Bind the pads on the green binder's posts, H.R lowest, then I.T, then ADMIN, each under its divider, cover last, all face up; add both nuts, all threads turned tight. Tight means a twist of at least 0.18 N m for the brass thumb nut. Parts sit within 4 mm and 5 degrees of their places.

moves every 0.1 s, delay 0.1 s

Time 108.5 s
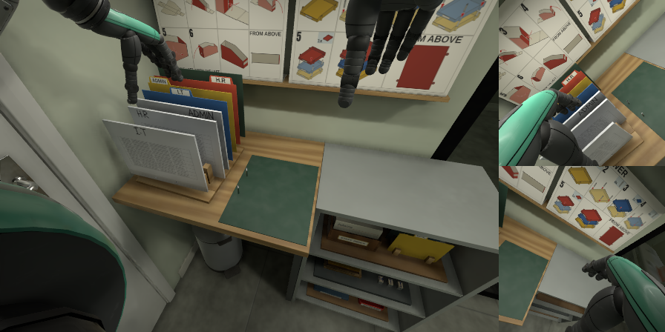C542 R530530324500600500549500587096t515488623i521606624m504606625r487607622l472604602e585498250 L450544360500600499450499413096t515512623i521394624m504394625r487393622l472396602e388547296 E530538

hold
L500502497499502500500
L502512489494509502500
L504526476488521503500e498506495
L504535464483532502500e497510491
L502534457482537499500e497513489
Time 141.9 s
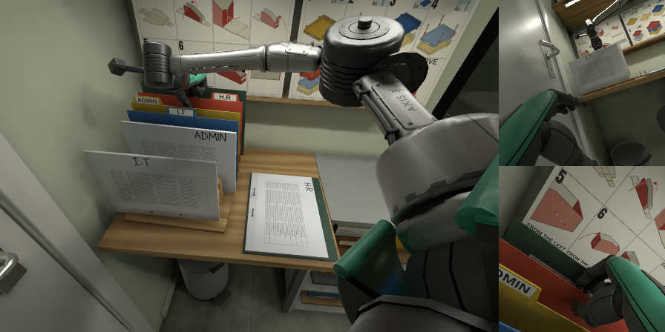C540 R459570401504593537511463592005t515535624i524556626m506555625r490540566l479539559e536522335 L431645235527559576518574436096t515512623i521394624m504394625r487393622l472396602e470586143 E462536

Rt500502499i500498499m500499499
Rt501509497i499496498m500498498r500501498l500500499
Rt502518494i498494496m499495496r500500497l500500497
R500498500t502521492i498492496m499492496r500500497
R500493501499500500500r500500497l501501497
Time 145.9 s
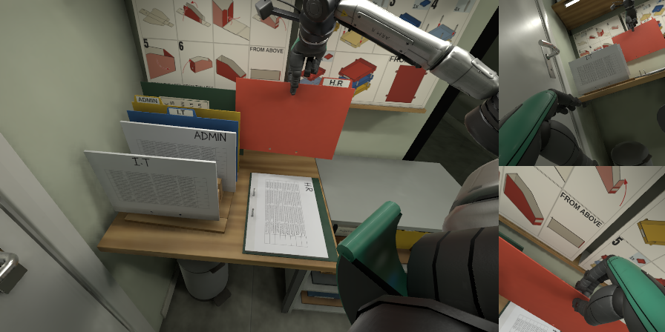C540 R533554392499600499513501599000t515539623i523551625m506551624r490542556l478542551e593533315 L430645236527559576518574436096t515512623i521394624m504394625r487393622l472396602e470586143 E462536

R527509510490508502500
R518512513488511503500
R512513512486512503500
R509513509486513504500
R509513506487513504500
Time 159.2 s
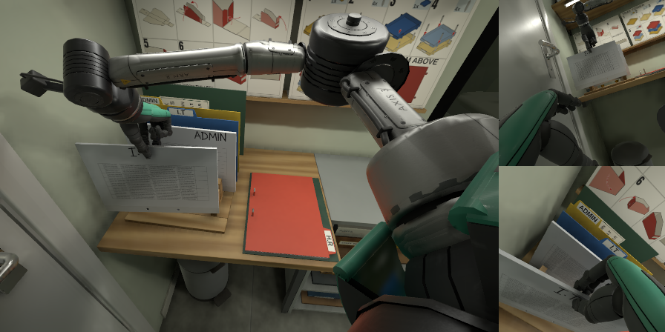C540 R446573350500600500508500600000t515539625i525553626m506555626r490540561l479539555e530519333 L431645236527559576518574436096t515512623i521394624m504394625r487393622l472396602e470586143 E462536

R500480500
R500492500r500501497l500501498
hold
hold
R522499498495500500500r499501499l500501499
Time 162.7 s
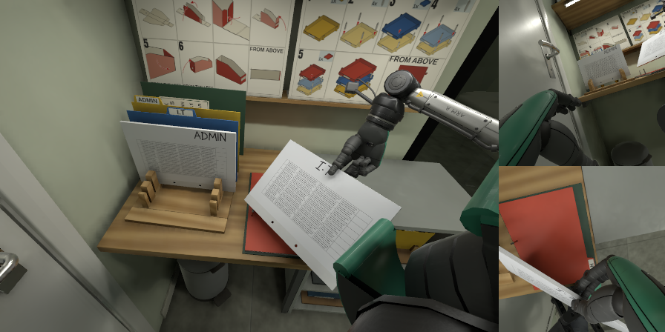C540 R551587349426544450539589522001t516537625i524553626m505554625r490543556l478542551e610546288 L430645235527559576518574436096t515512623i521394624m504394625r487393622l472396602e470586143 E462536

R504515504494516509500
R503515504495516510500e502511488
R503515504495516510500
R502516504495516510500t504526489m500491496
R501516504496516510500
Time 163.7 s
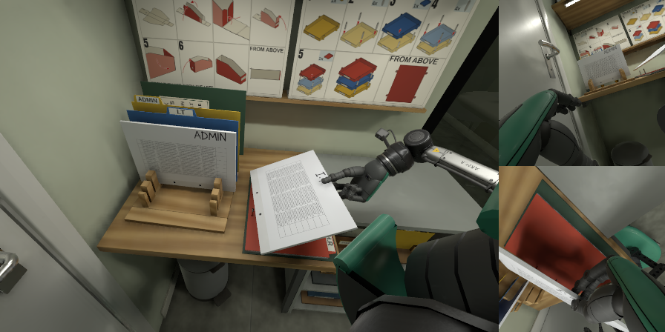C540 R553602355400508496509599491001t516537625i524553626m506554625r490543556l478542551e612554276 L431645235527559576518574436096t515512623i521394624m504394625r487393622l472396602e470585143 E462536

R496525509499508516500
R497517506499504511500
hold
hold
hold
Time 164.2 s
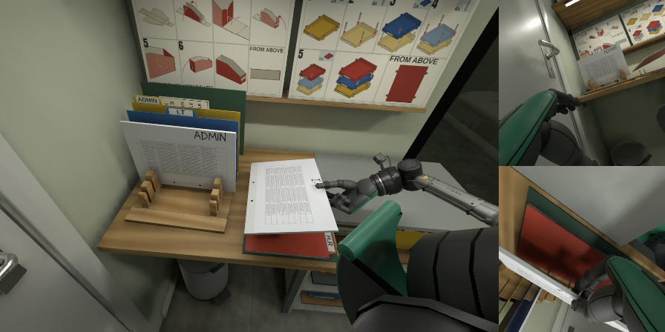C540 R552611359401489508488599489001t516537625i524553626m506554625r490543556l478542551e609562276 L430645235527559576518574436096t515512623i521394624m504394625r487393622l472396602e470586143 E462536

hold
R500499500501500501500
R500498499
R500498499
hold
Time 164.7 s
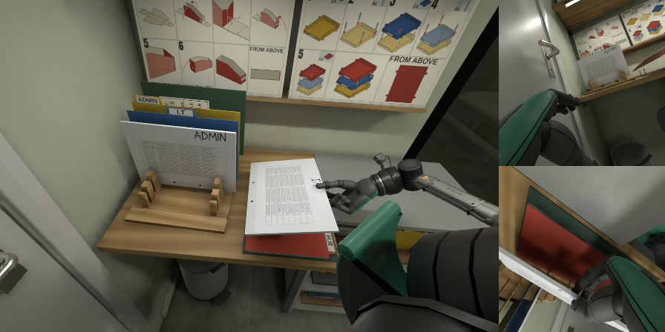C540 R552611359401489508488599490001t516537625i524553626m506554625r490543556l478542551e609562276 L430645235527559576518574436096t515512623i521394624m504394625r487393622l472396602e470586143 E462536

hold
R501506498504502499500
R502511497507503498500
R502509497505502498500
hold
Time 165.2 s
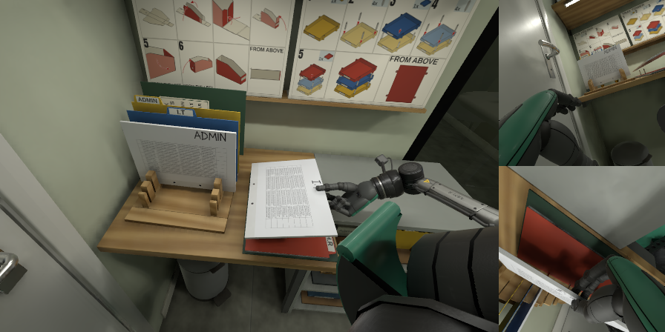C540 R552613358401491510490599494001t516537625i524553626m506554625r490543556l478542551e609563274 L431645235527559576518574436096t515512623i521394624m504394625r487393622l472396602e470586143 E462536

hold
hold
hold
R500501500501500501500
R500504501
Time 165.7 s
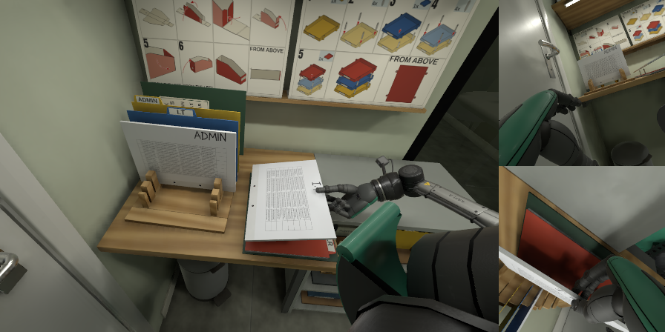C540 R552614358401492510492600496001t516537625i524553626m506554625r490543556l478542551e609563273 L431645235527559576518574436096t515512623i521394624m504394625r487393622l472396602e470586143 E462536

R500505501
R499505500
R499504500t503526489m500492496
R500503500
R500502500500500500500
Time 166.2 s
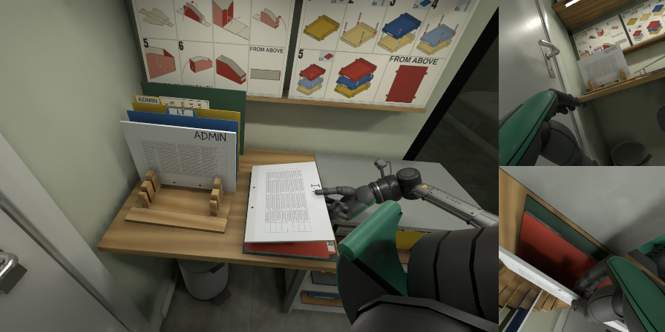C540 R552617358401492510491600497001t516537625i524553626m506554625r490543556l478542551e609564274 L430645235527559576518574436096t515512623i521394624m504394625r487393622l472396602e470586143 E462536

hold
hold
R499499499
hold
R499500498501500501500
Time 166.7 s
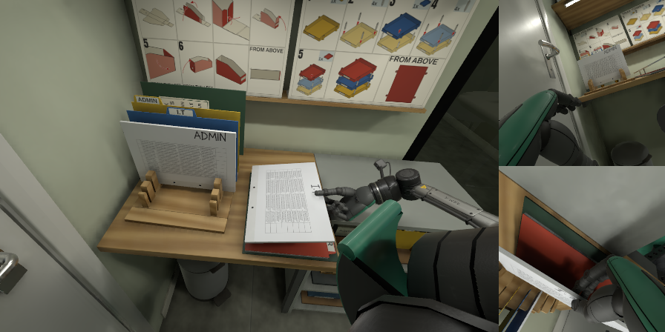C540 R553617358401492510492600497001t516537625i524553626m506554625r490543556l478542551e609564274 L430645236527559576518574436096t515512623i521394624m504394625r487393622l472396602e470586143 E462536

R500502498502500500500
R500501498502500500500
hold
R500499500
hold
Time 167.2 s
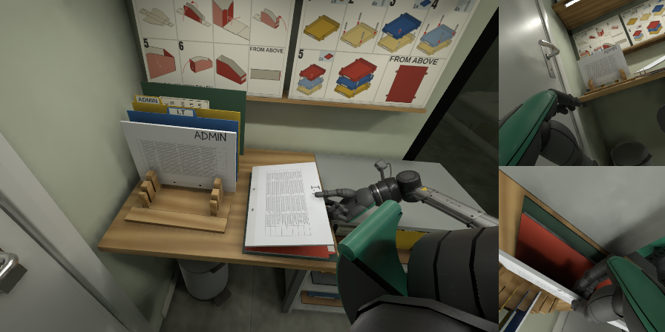C540 R553618357401492509492600499001t515537625i524553626m506554625r490543556l478542551e609564273 L431645236527559576518574436096t515512623i521394624m504394625r487393622l472396602e470586143 E462536

hold
hold
R500500500500500493500
R500502500499500486500e506483501
R500503500499500481500
R500503500499500481500
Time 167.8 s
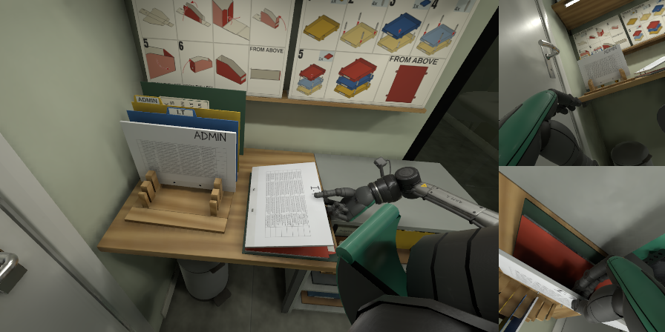C540 R553619358400502509502600498001t515538625i524553626m506554625r490543556l478542551e610561274 L430645236527559576518574436096t515512623i521394624m504394625r487393622l472396602e470586143 E462536

R500504500499500480500e505478506
R500505500498500480500e503480509
R500506500498500480500e502481510
R500506500499500480500i496485494
R500507500499500480500
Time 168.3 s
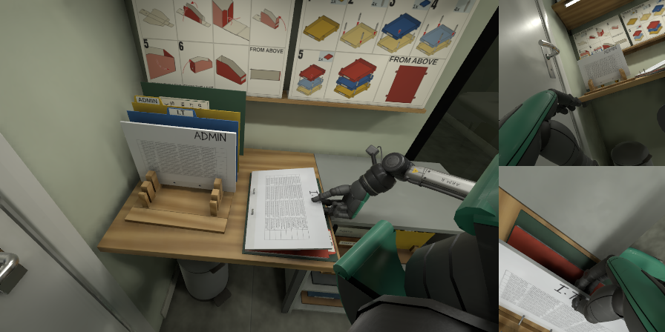C540 R553623358407536509536593496000t516540624i525554626m506555626r490543556l478542551e612550278 L430645236527559576518574436096t515512623i521394624m504394625r487393622l472396602e470586143 E462536

R499507500498500481500t502518493i497487495m499492496
R499505500499500487500t501506498i498495498m500497498
Rt500499500i499499499m500500499
R500500499500500498500t500499500i499499499m500501499
R499499499t500499500i500500499m500502500
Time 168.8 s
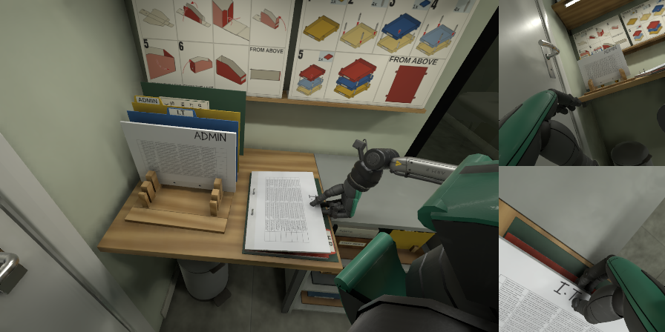C540 R553626358419558508558581494004t516538624i525558627m506557626r490543556l478542551e611544284 L431645236527559576518574436096t515512623i521394624m504394625r487393622l472396602e470586143 E462536

R499499500t500498500i500501500m500502500
R499498500t500495500i500505500m500506500r500499501l500499501
R503499500t500494500i499505499m500506499r500500503l500500503
R509499499t500496500i499503499m500506499r500498506l500499504
R514500499t500499500i499500500r500499503l501498506
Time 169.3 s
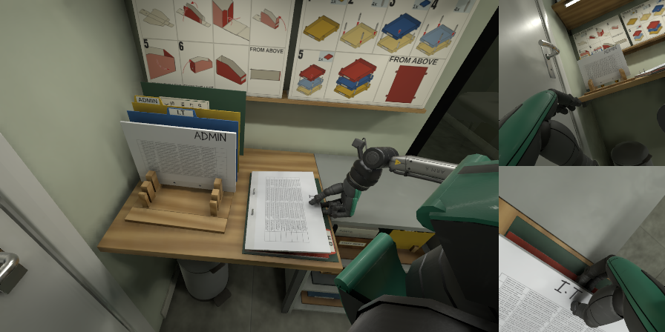C540 R554626358419559508559581494015t516532624i525562626m507562625r490542558l478542553e612544283 L431645236527559576518574436096t515512623i521394624m504394625r487393622l472396602e470586143 E462536

R514498499i499498500r500497504
R511494500500498499500r500498503l500500502
R507487501500496497500m500499500r500500505l500499502e501501497
R500476503500491493500t500502499i500498499m499500500r500501503e500499503
R493464506500487490500t500508498i500495499m500497499r500501500l501500500e498496511
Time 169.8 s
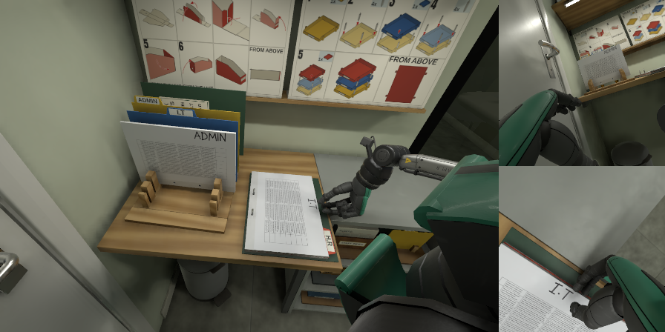C540 R559623357420560505560580496016t516532624i523562626m507565625r490540564l478540558e612544281 L430645236527559576518574436096t515512623i521394624m504394625r487393622l472396602e470586143 E462536

R485457509501484488500t499500500i501500500m500497500r500500501l501500501e495492519 Le500500501
R479456511501484488500t500504499i500498499m500498499r500500499l501500500e493494525
R474457512502484489500t501511496i499495498m500495498r500500497l500500498
R470455514502484489500t500497501i500502501m500499501r500500501l500500501
R467457514503484489500r500500502l500500501
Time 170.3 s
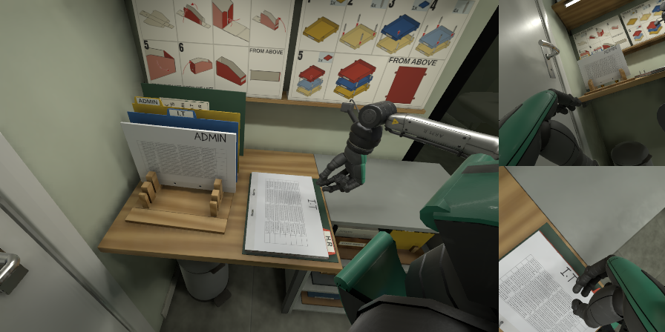C540 R550602362436576486574565517001t516542621i523556624m506560623r490540564l479539558e608541294 L430645236527559576518574436096t515512623i521394624m504394625r487393622l472396602e470586144 E462536

R463457515503484489500r500500502
R460459515504484490500i500501500
R458461515505484490500
R456463515505485490500
R455464514506485491500
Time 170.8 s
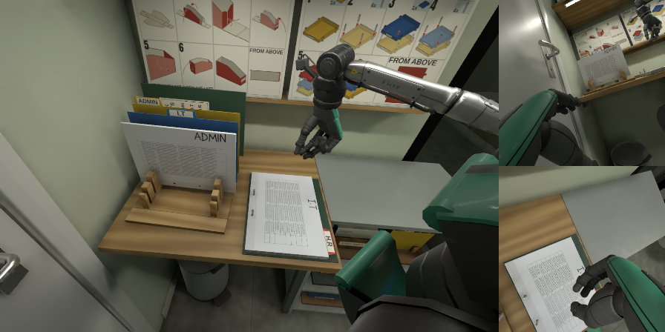C540 R533583369455586477577551539013t515533624i524561625m506561625r490540566l479539559e598537310 L430645236527559576518574436096t515512623i521394624m504394625r487393622l472396602e470586144 E462536

R453466514506485491500
R453469513507485491500
R451471512508485492500
R450473511508485493500
R450475510508484493500e455483517
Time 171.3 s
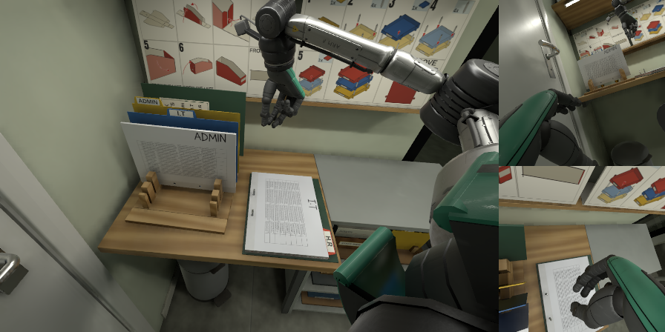C540 R508565376478595479568531566013t515533624i524561625m506561625r490540566l479539559e572529330 L430645236527559576518574436096t515512623i521394624m504394625r487393622l472396602e470586144 E462536

R450477510509484493500e456482513
R452481508510484493500e459483509
R454485507510485494500
R456488505511485495500
R458492504511484495500
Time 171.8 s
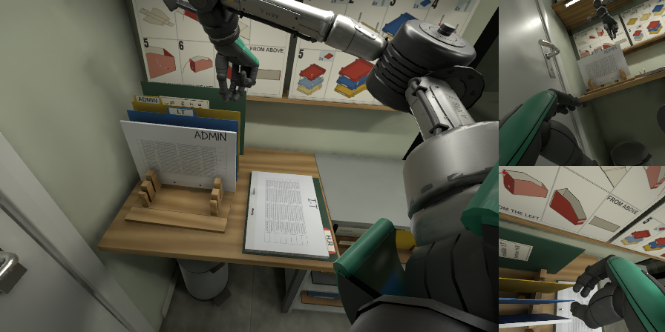C540 R486555381494599488551513585013t515533624i524561625m506561625r490540566l479539559e555521334 L431645235527559576518574436096t515512623i521394624m504394625r487393622l472396602e470586143 E462536

R461495503511484496500
R463498503511484497500
R468502502511485497500
R472507500511485498500
R474516500509488499500
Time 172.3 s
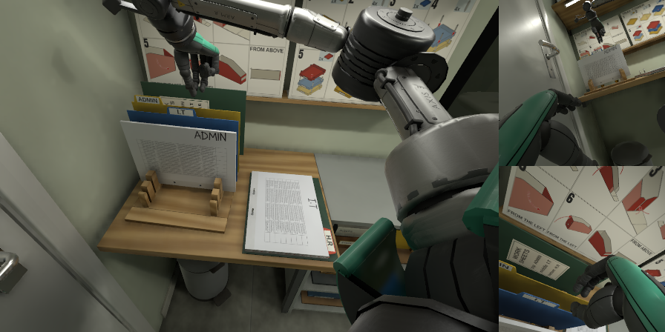C540 R467553383502600507526493596013t515533624i524561625m506561625r490540566l479539559e542519334 L431645236527559576518574436096t515512623i521394624m504394625r487393622l472396602e470586143 E462536

R476523500507491499500
R484518500504495499500
hold
hold
hold
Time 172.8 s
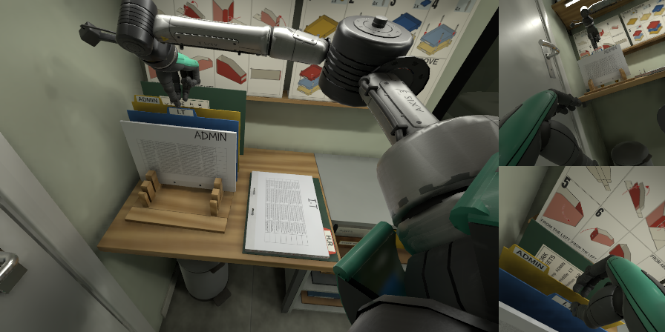C540 R457561383503598517512483598013t515533624i524561625m506561625r490540566l479539559e538521335 L431645235527559576518574436096t515512623i521394624m504394625r487393622l472396602e470586143 E462536

hold
R500500500
hold
R500501501
hold
hold
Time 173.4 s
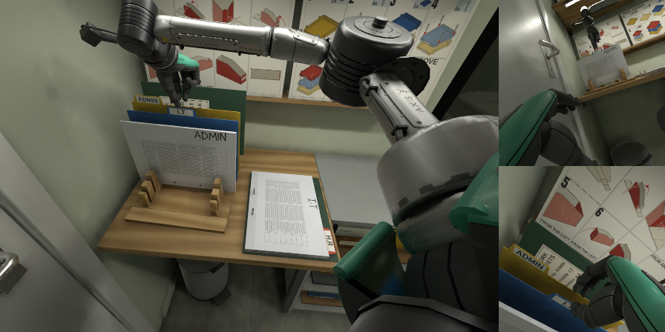C540 R457561384502598517512483598013t515533624i524561625m506561625r490540566l479539559e538522335 L431645236527559576518574436096t515512623i521394624m504394625r487393622l472396602e470586143 E462536

hold
R500507500500499500500
R501513501
R501516501500499500500
R500513500
R500512500
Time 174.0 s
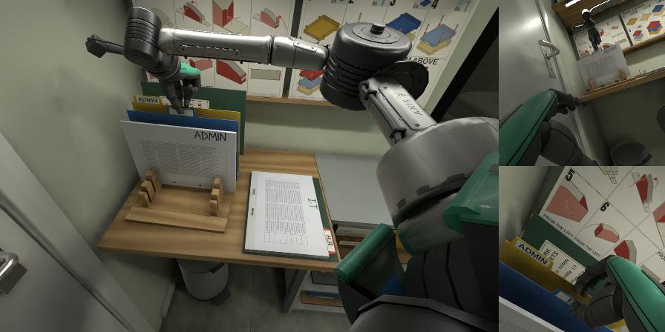C540 R457566384502598517511483598013t515533624i524561625m506561625r490540566l479539559e538523335 L431645235527559576518574436096t515512623i521394624m504394625r487393622l472396602e470586143 E462536

R500511500
hold
R500502500
hold
Rt500505500i500495500m500495500
hold
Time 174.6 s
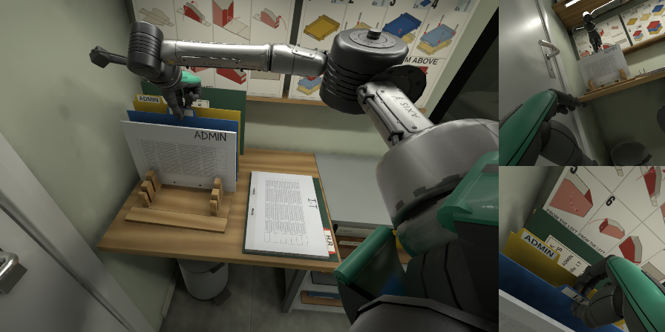C540 R457570384502598517511483598011t515534624i524560626m506560625r490540566l479539559e539525336 L431645236527559576518574436096t515512623i521394624m504394625r487393622l472396602e470586143 E462536

Rt500505500i500495500m500495500
Rt500505500i500494500m500495500
Rt500505500i500495500m500495500
Rt500503499i499499499m500499499
Rt501510496i498497498m500497497r500500498l500500499
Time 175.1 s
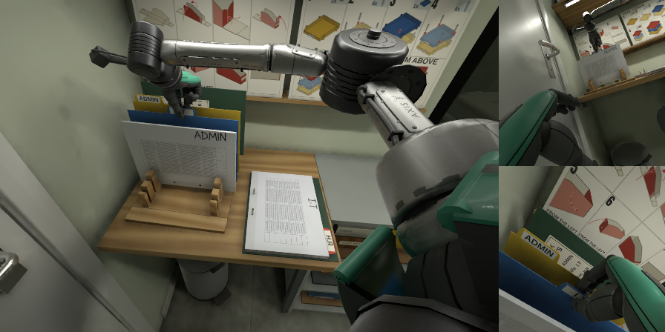C540 R457569384502598517511483598000t515539625i524553626m506553626r490540566l479539559e539525336 L431645236527559576518574436096t515512623i521394624m504394625r487393622l472396602e470586143 E462536

Rt502518492i498493496m499493495r500500497l500500497
R501495500499500500500t502521490i498491496m499491495r500500497l501500497
R501488501498500501500t502520491r500500497
R501479502494500501500i498490496m499491496r500500497l501501498
R500472502489500501500r500500497l501500498
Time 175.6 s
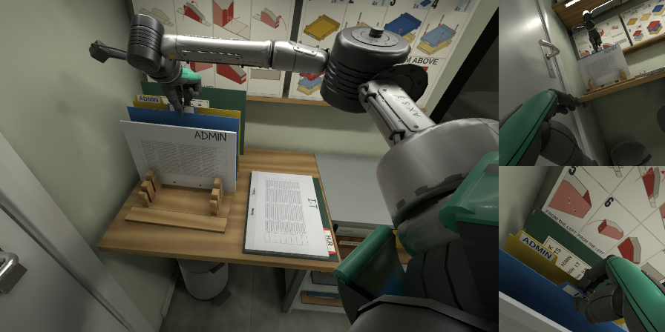C540 R457566384501599513511487598000t515541623i523552625m506553624r490540562l479539556e539524335 L431645235527559576518574436096t515512623i521394624m504394625r487393622l472396602e470586143 E462536

R500469501487500501500r500500497l500500498
R499468500491500501500r500500497l500500498
R500475499495500501500
R500487500r500501498l500501498
hold
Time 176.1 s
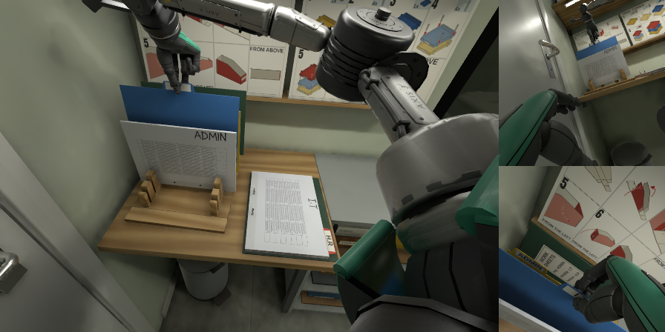C540 R457553384500600500511500599000t515541623i524552625m505552624r491540558l479540553e536519334 L431645236527559576518574436096t515512623i521394624m504394625r487393622l472396602e470586143 E462536

R500500500
Rr499501499l500501499
R512500498
R534499495
R553499494r500501499
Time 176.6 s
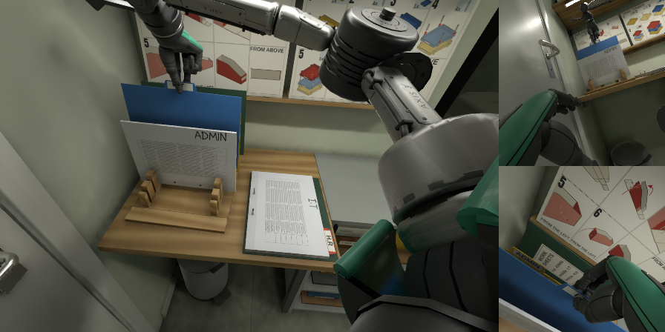C540 R461553383500600500511500599000t515541623i524552625m505552624r490541557l478541551e538519334 L431645235527559576518574436096t515512623i521394624m504394625r487393622l472396602e470586143 E462536

R559499493
R559500493
R558500492
R557500492
R557499492
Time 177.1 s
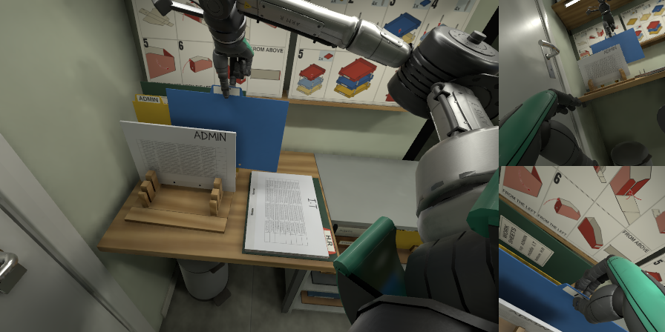C540 R489553380499600500511500599000t515541624i524552625m505552624r490542556l478541551e565523331 L431645235527559576518574436096t515512623i521394624m504394625r487393622l472396602e470586143 E462536

R558499493
R558500493
R557500493
R557500493
R555500493
